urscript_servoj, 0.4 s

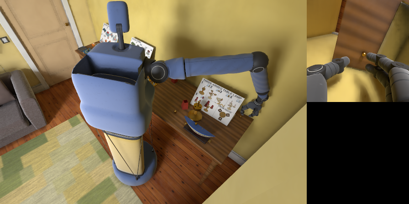R joints -28 107 -40 74 -16 31 20, 396 -1053 883, 10 6 -99, 25 96 8, 40, tips 0 -32 176, 15 30 178, -15 30 178. Torso joints 854. Base. Camera -738 -439 2082, 65 17 -74, 25 -97 0
servoj([-0.4862, 1.8682, -0.6933, 1.2939, -0.2787, 0.5495, 0.3538])
rq_move(189)
set_thumb([0.000, -0.032, 0.176])
set_index([0.015, 0.030, 0.178])
set_middle([-0.015, 0.030, 0.178])
set_torso([0.854])
set_base([0.000, 0.000, 0.0000])

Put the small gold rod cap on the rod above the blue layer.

servoj([-0.6144, 1.8335, -0.5412, 1.2782, -0.3129, 0.5167, 0.3478])
rq_move(213)
set_thumb([0.000, -0.025, 0.176])
set_index([0.015, 0.022, 0.178])
set_middle([-0.015, 0.022, 0.178])
set_base([0.000, 0.000, -0.0004])
